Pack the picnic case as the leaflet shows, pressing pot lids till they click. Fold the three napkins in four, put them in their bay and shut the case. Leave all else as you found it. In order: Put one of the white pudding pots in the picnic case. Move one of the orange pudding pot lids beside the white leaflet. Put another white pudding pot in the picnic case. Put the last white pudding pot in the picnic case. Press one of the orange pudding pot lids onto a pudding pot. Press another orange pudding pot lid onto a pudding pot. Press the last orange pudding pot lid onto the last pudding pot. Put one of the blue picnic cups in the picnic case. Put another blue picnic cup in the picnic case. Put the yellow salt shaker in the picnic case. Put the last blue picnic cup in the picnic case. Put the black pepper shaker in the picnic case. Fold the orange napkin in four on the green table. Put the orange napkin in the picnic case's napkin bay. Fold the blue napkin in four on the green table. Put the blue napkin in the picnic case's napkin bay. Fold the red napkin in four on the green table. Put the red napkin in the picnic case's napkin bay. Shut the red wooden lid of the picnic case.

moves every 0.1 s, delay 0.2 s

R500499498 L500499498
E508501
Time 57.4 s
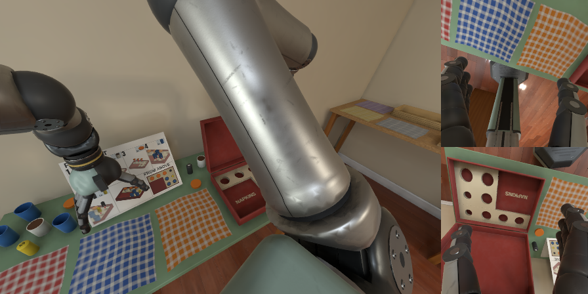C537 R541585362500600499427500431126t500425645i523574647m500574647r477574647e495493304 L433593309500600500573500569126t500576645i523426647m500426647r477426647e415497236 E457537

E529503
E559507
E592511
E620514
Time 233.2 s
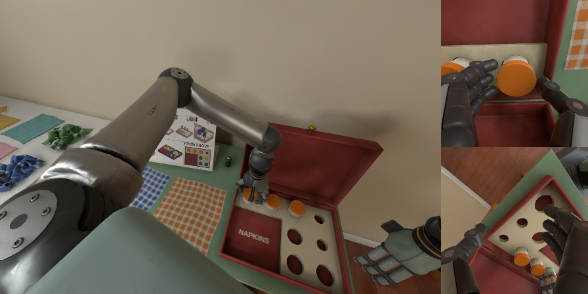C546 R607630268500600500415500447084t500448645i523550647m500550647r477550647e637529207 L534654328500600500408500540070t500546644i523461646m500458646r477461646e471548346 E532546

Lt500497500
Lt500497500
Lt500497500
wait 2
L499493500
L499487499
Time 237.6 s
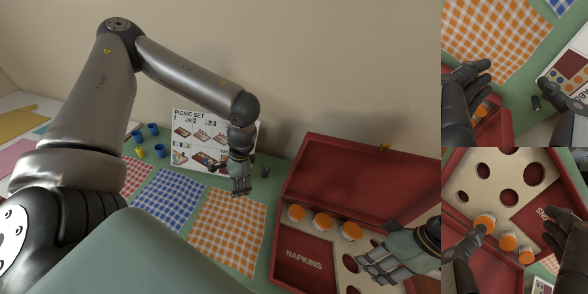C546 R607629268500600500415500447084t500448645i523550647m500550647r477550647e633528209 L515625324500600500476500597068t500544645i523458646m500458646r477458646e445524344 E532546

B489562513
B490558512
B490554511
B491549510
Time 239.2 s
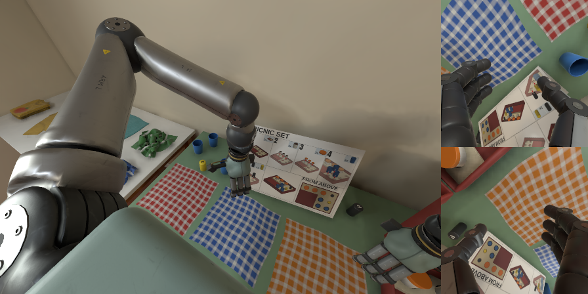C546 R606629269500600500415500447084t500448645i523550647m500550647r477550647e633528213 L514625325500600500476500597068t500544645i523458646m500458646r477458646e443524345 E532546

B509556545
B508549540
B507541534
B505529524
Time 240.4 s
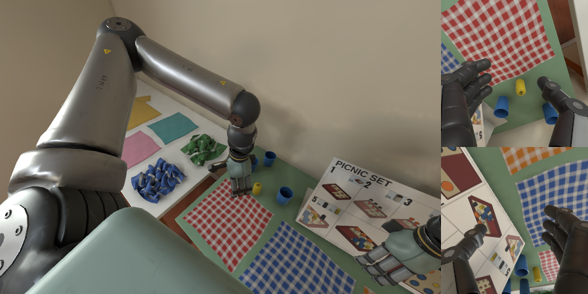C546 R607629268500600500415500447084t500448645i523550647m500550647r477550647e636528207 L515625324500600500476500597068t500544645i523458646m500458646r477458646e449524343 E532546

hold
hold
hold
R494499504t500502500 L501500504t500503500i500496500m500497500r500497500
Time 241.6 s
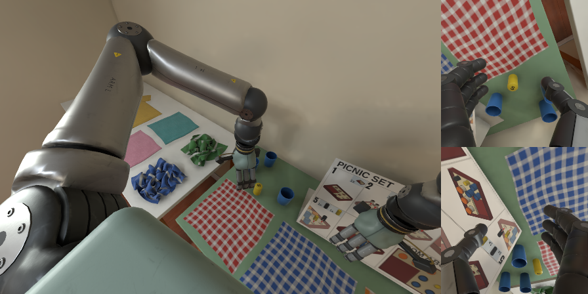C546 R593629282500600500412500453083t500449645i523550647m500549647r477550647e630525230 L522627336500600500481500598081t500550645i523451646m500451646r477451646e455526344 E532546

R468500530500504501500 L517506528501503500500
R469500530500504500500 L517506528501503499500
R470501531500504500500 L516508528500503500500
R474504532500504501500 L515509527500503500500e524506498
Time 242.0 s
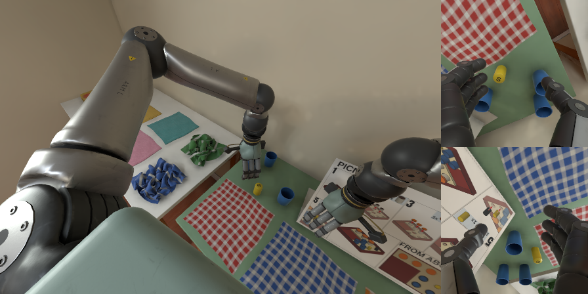C546 R579630295500600500409500459083t500449645i523550647m500549647r477550647e621525247 L530630349500600500486500599081t500550645i523451646m500451646r477451646e463529344 E532546

R480507535501504501500 L516511526
R490512536501504500500 L515511524501502499500
R497515534501503500500 L514511520
R501515529501502500500 L511509517501501500500
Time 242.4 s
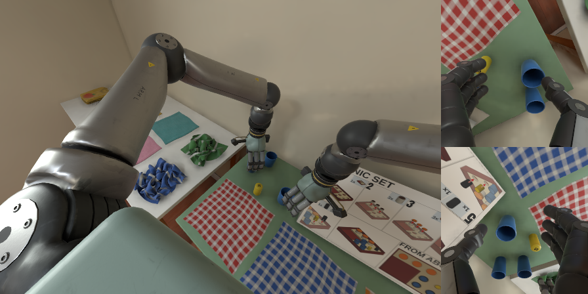C546 R569633311500600500407500464083t500449645i523550647m500549647r477550647e611529260 L537635361500600499489501599081t500551645i523451646m500451646r477451646e472532343 E532546

R502512524501502500500 L508507513501501500500
R502508517 L506505509
R501506511e490504509 L504503506
R500502505 L502501502
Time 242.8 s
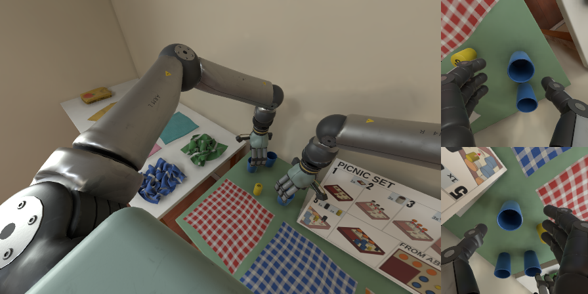C546 R569639323500600500405500468083t500449645i523550647m500549647r477550647e605534267 L541639369500600500492500600081t500551645i523451646m500451646r477451646e478536342 E532546

R500499500500501500500 L500500499500501500500
R500499498
L500499499
hold
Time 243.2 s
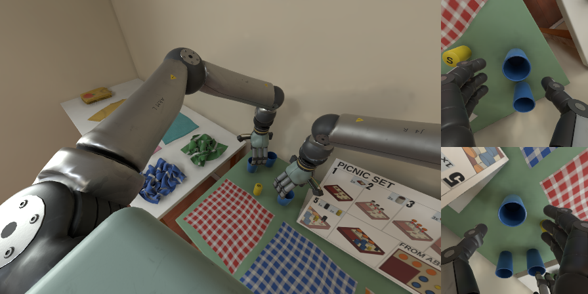C546 R570640325500600500405500469083t500449645i523550647m500549647r477550647e604534268 L542640370500600500492500600081t500551645i523451646m500451646r477451646e479536342 E532546

hold
hold
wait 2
R501505499t500503500i500497500m500497500r500497500 L500504499t500498500i500501500m500501500r500501500
R501510500t500504500i500496500m500496500r500496500 L501509500t500493500i500504500m500503500r500504500
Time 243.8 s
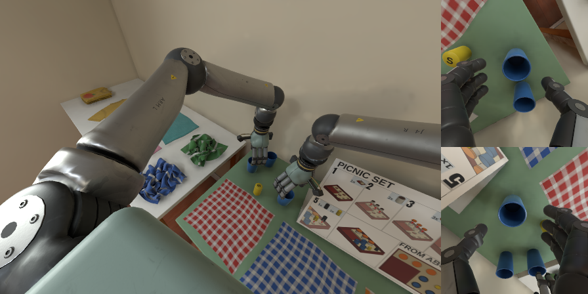C546 R570640325500600500405500469083t500449645i523550647m500549647r477550647e604534268 L542640370500600500492500600081t500551645i523451646m500451646r477451646e479536342 E532546

R501514501m500496500r500496500 L501513501t500497500i500502500m500502500r500502500
R501515501t500502500i500500499m500499500r500499500 L501514502t500496500i500503500m500502500r500502500
R500515500t500506500i500498500m500497500r500498500 L500514500t500490500i500506501m500506501r500505501e504516501
R500514499t500500499m500499500r500499500 L500513499t500483498i500509500m500509500r500509500e504517501
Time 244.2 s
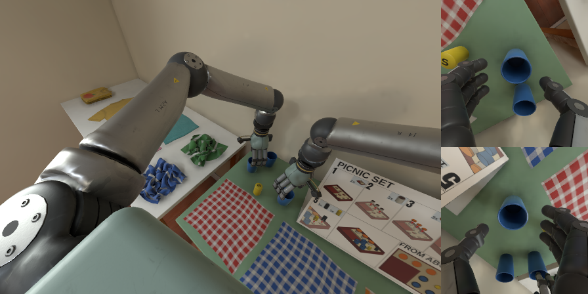C546 R570645326499600500405499469076t500452645i523546647m500546647r477546647e604538269 L543645371500600500492500600076t500547645i523454646m500453646r477454646e481540342 E532546

R500513499t500501500i500498500m500498500 L499513499t500502500i500500501m500501500r500501500
R500512499t500505500i500495500m500496500r500496500 L500512498i500497500r500498500
R500512498t500501500i500499500m500499500r500499500 L500511498
R500509499t500499500i500501500m500501500 L500508499
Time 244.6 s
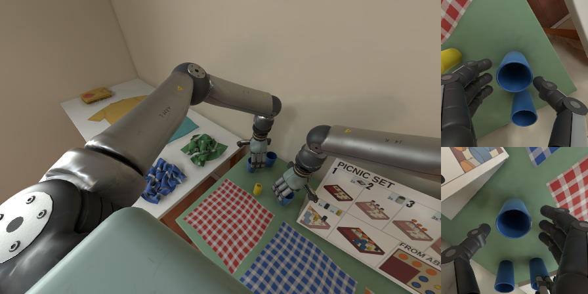C546 R570652326500600500405499469073t500454645i523545647m500545647r477545647e603542270 L543651371500600500492500600063t500539644i523458647m500458646r477459646e482546342 E532546

R500505499i500502500 L500504499
Rr500501500 Lt500501500
hold
hold
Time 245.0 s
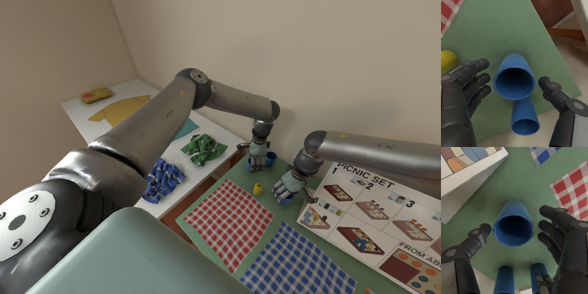C546 R570655326500600500405500469072t500454645i523545647m500544647r477544647e603544271 L543655371500600500492500600073t500546645i523455647m500456646r477456647e482547342 E532546

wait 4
Rt500503500i500497500m500497500r500497500 Lt500496500i500504500m500504500r500504500
Rt500505500i500495500m500495500r500495500 Lt500495500i500505500m500505500r500505500
Lt500495500i500505500m500505500r500505500
Rt500505500i500495500m500495500r500495500 Lt500495500i500505500m500505500r500505500
Rt500505500i500495500m500495500r500495500 Lt500495500i500505500m500505500r500505500
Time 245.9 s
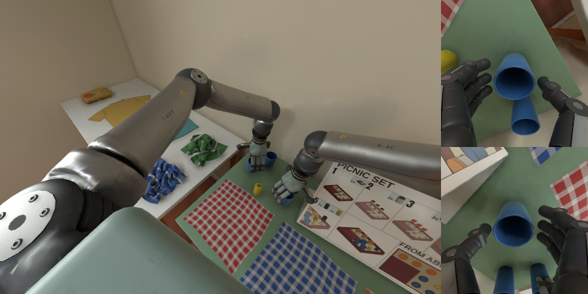C546 R570655326500600500405500469066t500457645i523541647m500541647r477541647e603544271 L543655371500600500492500600066t500543645i523459647m500459646r477459647e482547342 E532546

Rt500505500i500495500m500495500r500495500 Lt500495500i500505500m500505500r500505500
Rt500505500i500495500m500495500r500495500 Lt500495500i500505500m500505500r500505500
Rt500505500i500495500m500495500r500495500 Lt500495500i500505500m500505500r500505500
Rt500505500i500495500m500495500r500495500 Lt500495500i500505500m500505500r500505500
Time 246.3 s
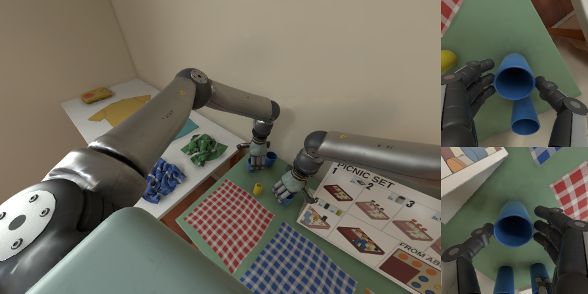C546 R570655326500600500405500469056t500462645i523536647m500536647r477536647e603544271 L543655371500600500492500600056t500538645i523464647m500465646r477465647e482547342 E532546

Rt500500499i500495500m500499500r500494500 Lt500501500i500505500m500499500r500505500
Rt500499500i500495500r500494500 Lt500501500i500505500m500499500r500505500
Ri500495500r500494500 Li500505500r500505500
Ri500495500r500494500 Li500505500r500505500
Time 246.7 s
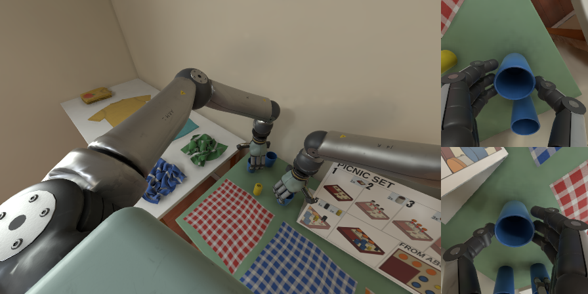C546 R570655326500600500405499469054t500463645i523530647m500535647r477530647e603544271 L543655371500600500492500600055t500537645i523470647m500465647r477470647e482547342 E532546

Ri500495500r500494500 Li500505500r500505500
Ri500495500r500494500 Li500505500r500505500
Ri500495500r500500499 Li500500499r500505500
Ri500495500 Li500499500r500505500
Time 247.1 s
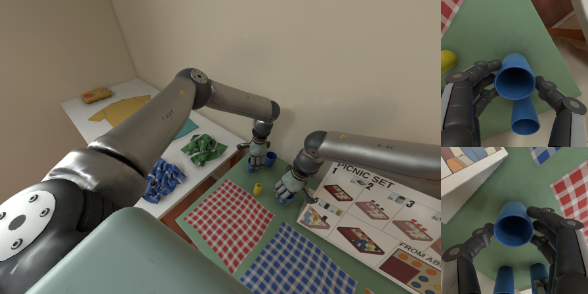C546 R570655326500600500405499469055t500461645i523525647m500534647r477525647e603544271 L543655371500600500492500600056t500538645i523474647m500464647r477476647e482547342 E532546

Ri500495500 Li500501500r500501500
Rt500504499i500499499m500498499r500496499 Lt500494499i500504500m500503500r500502499
Rt500509498i500496498m500495499r500493499 Lt500488498i500507498m500506499r500504498
Rt500514498i500494498m500493499r500491499 Lt500485497i500508498m500507499r500507498
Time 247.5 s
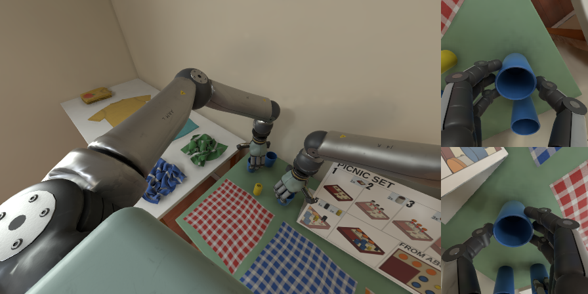C546 R570655326500600500405499469055t500461645i523522647m500534647r477525646e603544271 L543655371500600500492500600056t500538645i523474647m500465647r477477647e482547342 E532546

Ri500493498
Rt500514497i500493498m500494499r500492498 L500498498i500508498m500506499r500508498
Rt500514498
Lt500487498
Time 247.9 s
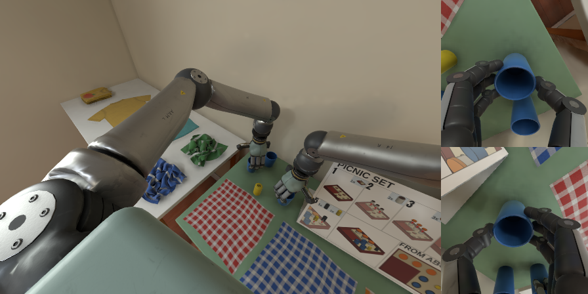C546 R570655326500600500405499469051t500463645i523522646m500532646r477523647e603544271 L543655371500600500492500600052t500536644i523475646m500467646r477478647e482547342 E532546

Ri500492498
hold
R500496499 L499496499
R500492499 L499490499
R500487499 L499483498
R500483498 L499477497500499500500
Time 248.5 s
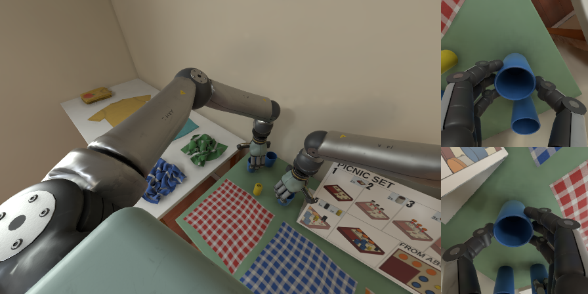C546 R570654326499600500405499469051t500463645i523522646m500532646r477523647e603543270 L543653371500600500492500600052t500536645i523475646m500467646r477478646e482546342 E532546

R499478497 L498472494500497500500
R497475495 L497470489500495500500
R496474491 L495468484500492500500
R494473487e503482493 L492468477500488500500
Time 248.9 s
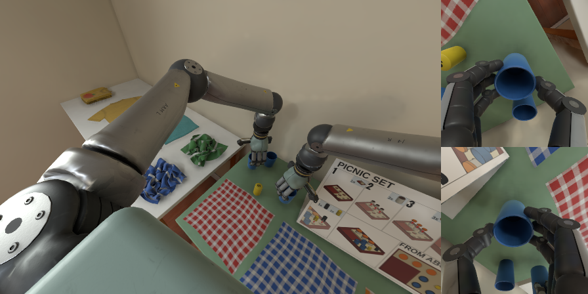C546 R570647326500600500405500469051t500463645i523522646m500532646r477523647e604538268 L542643369500600500489500599052t500536645i523475646m500467646r477478646e478539343 E532546

R494475482e505480490 L491473472500486501500
R495477476e509483487 L490479469500485501500
R499481471500501500500e514489484 L490487468500484500500
R505488470 L490495468500484500500e490492500
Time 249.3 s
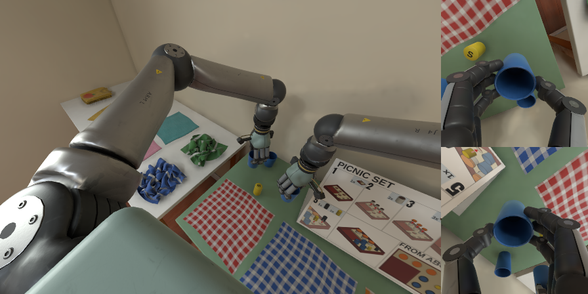C546 R568635320500600500405500469051t500463645i523522646m500532646r477523647e608529263 L539631359500600500471500596052t500536645i523475646m500467646r477478646e470533343 E532546

R511494469500502500500 L489498468499483500500e494489498
R514497467499503500500 L489499468499483500500
R513498469 L489499468500484500500
R511498473500502500500 L490499470500485500500
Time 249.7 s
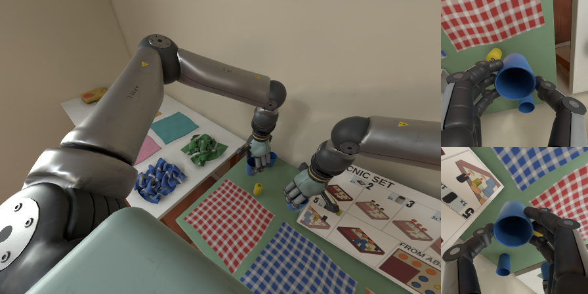C546 R571631307500600500404500471051t500463645i523522646m500532646r477523647e616527254 L534629346500600500448500585052t500536645i523475646m500467646r477478646e465530344 E532546

R510498476500502500500 L491499474500486500500e499494498
R509498480 L492500478499488501500e502490497
R507499484499501500500 L494499482499491501500e501496499
R504499488 L495499487500494500500
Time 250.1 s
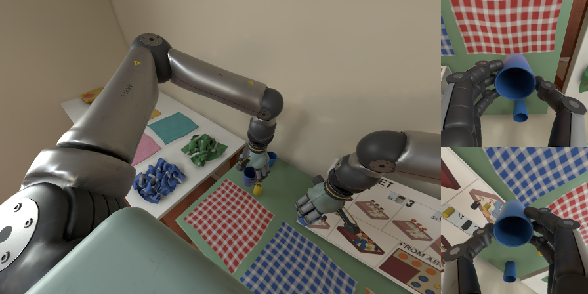C546 R576630296500600500404500474051t500463645i523522646m500532646r477523647e623527246 L531629334500600501431500572052t500536645i523475646m500467646r477478646e463528343 E532546

R502499493500501500500 L496500493500497500500
L498499497
hold
L500499499
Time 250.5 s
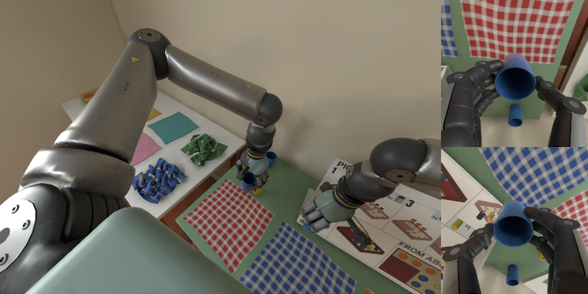C546 R578630292500600500403500475051t500463645i523522646m500532646r477523647e625527243 L529629330500600500425500566052t500536645i523475646m500467646r477478646e463528344 E532546

hold
hold
hold
B500497498
B500490494
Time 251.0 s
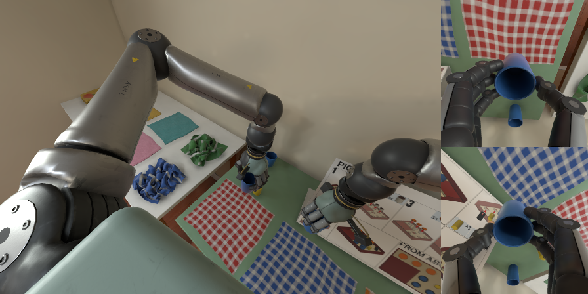C546 R578630292500600500403500475051t500463645i523522646m500532646r477523647e624527243 L529629329500600500425500567052t500536645i523475646m500467646r477478646e463528344 E532546

B500483490
B500476485
B500469481
B500462477
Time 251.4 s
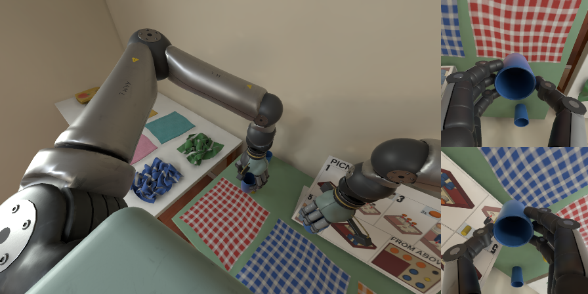C546 R579630291500600500403500475051t500463645i523522646m500532646r477523647e626527242 L530629329500600500425500567052t500536645i523475646m500467646r477478646e464528343 E532546

Ri500493498r500491497 B499456474
B499451471
B499446467
B499442465
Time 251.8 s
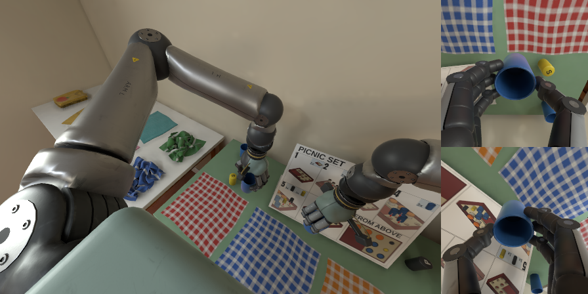C546 R578630291500600500403500475051t500463645i523522646m500532646r477523646e625527243 L529629329500600500425500567052t500536645i523475646m500467646r477478646e463528343 E532546

B499438462
B498435460
B498432458
B498430457
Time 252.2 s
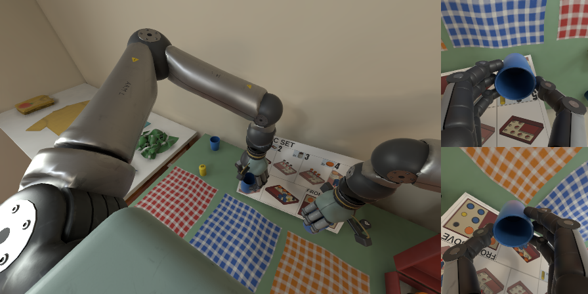C546 R578630291500600500403500475051t500463645i523522646m500532646r477523646e625527243 L529629329500600500425500567052t500536645i523475646m500467646r477478646e463528343 E532546

B498429456
B498429457
B498429457
B498431458
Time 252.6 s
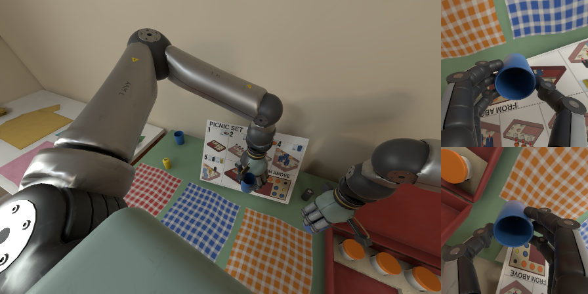C546 R578630291500600500403500475051t500463645i523522646m500532646r477523646e624527243 L529629329500600500425500567052t500536645i523475646m500467646r477478646e462528343 E532546

B498431457
B498434460
B498438462
B499442464
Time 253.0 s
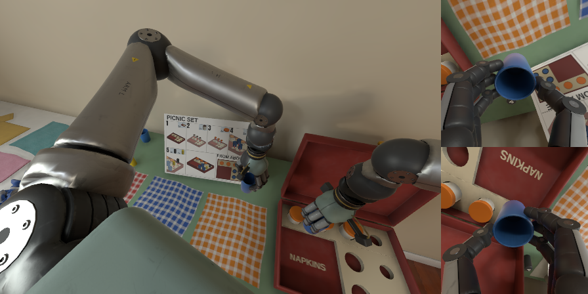C546 R578630292500600500403500475051t500463645i523522646m500532646r477523646e624527243 L529629329500600500425500567052t500536645i523475646m500467646r477478646e462528344 E532546

B499445467
B499450470
B499456473
B500461476
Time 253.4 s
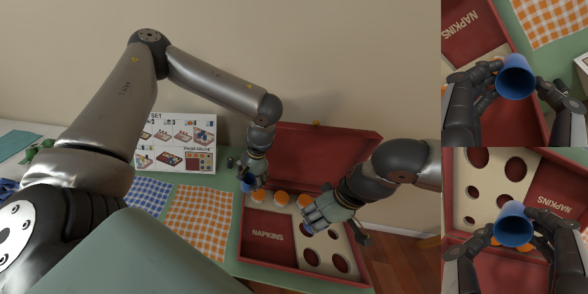C546 R578630292499600500403499475051t500463645i523522646m500532646r477523646e624527243 L529629329500600500425500567052t500536645i523475646m500467646r477478646e462528344 E532546

B500467480
B500474484
B500481488
B500488493
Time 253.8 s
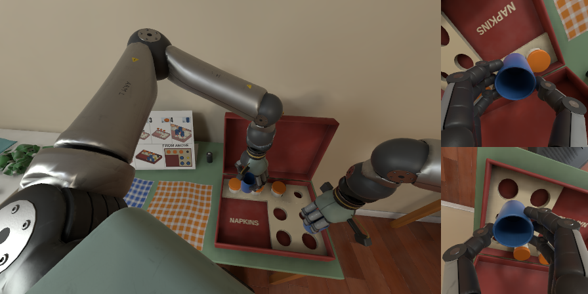C546 R578630292499600500403499475051t500463645i523522646m500532646r477523646e623527244 L529629330500600500425500567052t500536645i523475646m500467646r477478646e462528344 E532546

R497499500
hold
hold
hold
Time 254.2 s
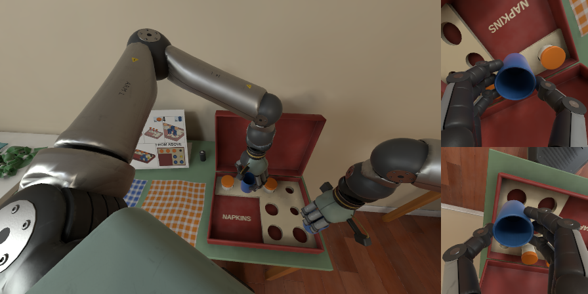C546 R578630292500600500403500475051t500463645i523522646m500532646r477523646e624527244 L529629330500600500425500567052t500536645i523475646m500467646r477478646e462528344 E532546

hold
hold
R499505497
R498511497
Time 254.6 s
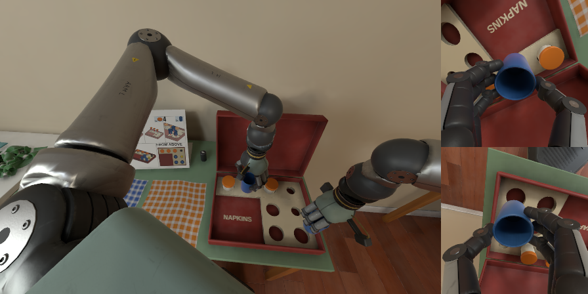C546 R578630292500600500403500475051t500463645i523522646m500532646r477523646e624527243 L529629329500600500425500567052t500536645i523475646m500467646r477478646e463528344 E532546

R497518496
R497522495
R497523496
R499520497
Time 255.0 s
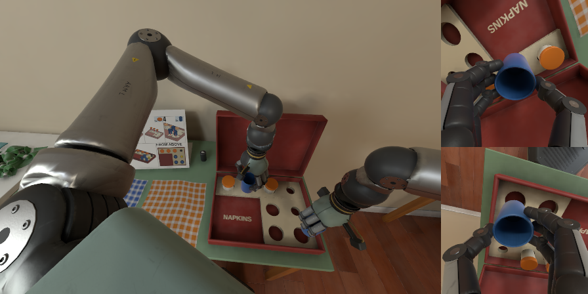C546 R577638290500600500403500475051t500463645i523522646m500532646r477523646e625532245 L529629329500600500425500567052t500536645i523475646m500467646r477478646e463528344 E532546

R499516497
R499511498
R499506499
hold
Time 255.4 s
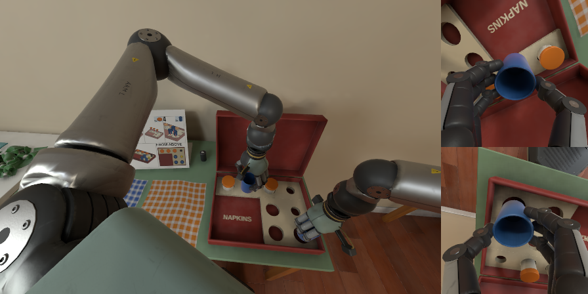C546 R577645289500600500403500475051t500463645i523522646m500532646r477523646e625537247 L529629329500600500425500567052t500536645i523475646m500467646r477478646e463528344 E532546

hold
hold
R500503500
R499506500
R499508500
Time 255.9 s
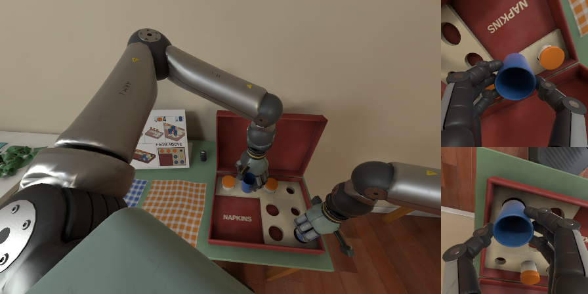C546 R577647290500600500403500475051t500463645i523522646m500532646r477523646e625538247 L529629329500600500425500567052t500536645i523475646m500467646r477478646e463528344 E532546

R499507500i500494499
R499506499e497501504
R499505499e498501503
R500505499
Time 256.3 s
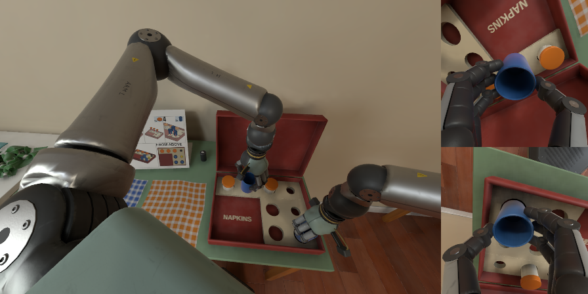C546 R577650290500600500403500475051t500463645i523522647m500532646r477523646e624539249 L529629329500600500425500567052t500536645i523475646m500467646r477478646e463528344 E532546

R500506499
R500506499
R500505499
hold
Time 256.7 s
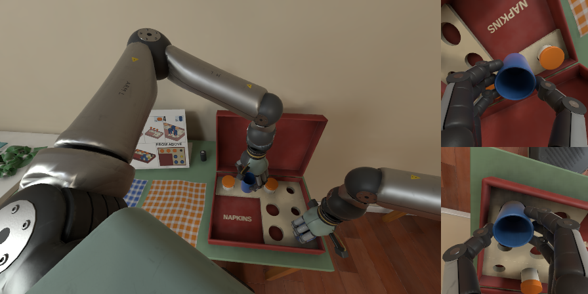C546 R577653290500600500403500475051t500463645i523522647m500532646r477523646e624541249 L529629329500600500425500567052t500536645i523475646m500467646r477478646e463528344 E532546

R499500499
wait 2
Rt500507499i500497499m500497500r500495499
Rt500501500i500499500m500499500r500499500
Rt500499500i500501500m500501500r500501500
Ri500501500m500501500
Rt500499500i500502500m500502500r500501500
Rr500502500
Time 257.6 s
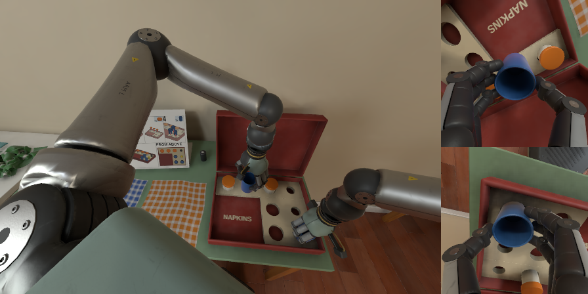C546 R577653290500600500403500475055t500461645i523524647m500534646r477524646e624541249 L529629329500600500425500567052t500536645i523475646m500467646r477478646e463528344 E532546

Rt500495500i500506500m500505500r500506500
Rt500491500i500512500m500508500r500515500
Rt500489500i500517500m500511500r500519500
Rt500493500i500516500m500508500r500515500
Rt500497500m500504500r500508500
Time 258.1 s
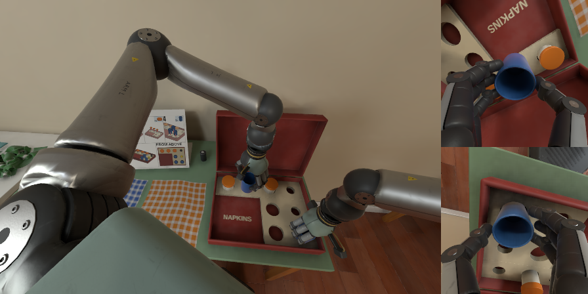C546 R577654290500600500403500475068t500454645i523534647m500541646r477536647e624541249 L529629329500600500425500567052t500536645i523475646m500467646r477478646e463528344 E532546

Rt500501500
Rt500502500
Rt500503500
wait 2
R499494500
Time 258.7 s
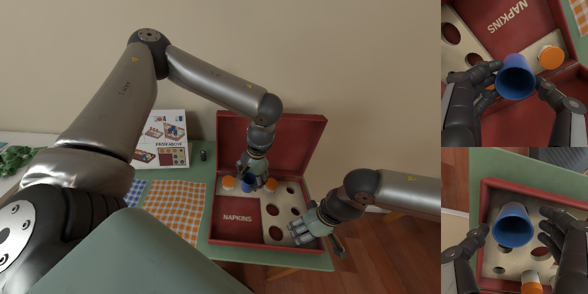C546 R577654290500600500403500475073t500453645i523544647m500544646r477544647e624541249 L529629329500600500425500567052t500536645i523475646m500467646r477478646e463528344 E532546

R499487499
R500480499
R501476498 L500499498
R505475497500499500500 L505499496500498500500
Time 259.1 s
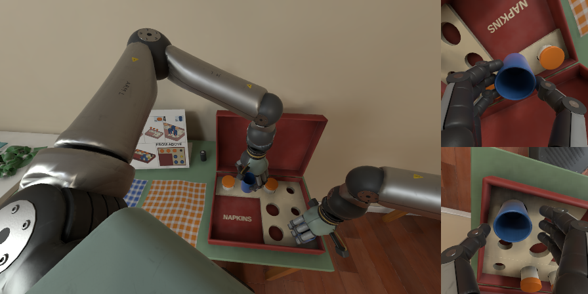C546 R577649290500600500403500475072t500454645i523544647m500544646r477544647e625538248 L529629329500600500425500567052t500536645i523475646m500467646r477478646e463528344 E532546

R511477494500497500500 L510500494500497500500
R522480491500495500500e509485478 L517501491500495500500
R530483488500494500500 L523501488501494500500
R533485486500494500500 L527501486501493500500
